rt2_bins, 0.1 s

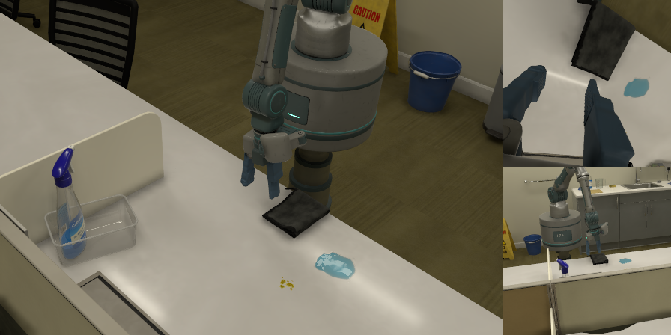R 461 218 110, -5 13 -99, -11 98 14, 65. Camera 1341 937 1022, -60 -54 -60, -69 72 5

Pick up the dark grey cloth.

0 114 137 118 127 131 124 64
